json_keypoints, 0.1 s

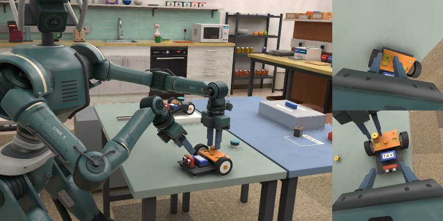R 481 77 95, 48 42 -77, 66 -75 0, 66. L 571 194 70, 0 0 -100, 71 -71 0, 31. Base. Camera 640 -1035 535, -20 94 -27, 98 21 3
{"right": {"points": [424.0, 25.7, 187.5, 452.7, 108.6, 95.1, 509.7, 44.5, 95.1]}, "left": {"points": [570.2, 194.2, 189.7, 588.7, 176.3, 69.7, 552.4, 212.5, 69.7]}, "base": [0.0, 0.0, 0.000]}

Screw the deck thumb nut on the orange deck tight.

{"right": {"points": [424.8, 23.9, 187.3, 453.4, 107.1, 95.1, 510.4, 43.0, 94.8]}, "left": {"points": [570.2, 194.3, 189.8, 595.1, 187.8, 69.8, 545.6, 201.4, 69.8]}, "base": [0.1, 0.0, 0.000]}
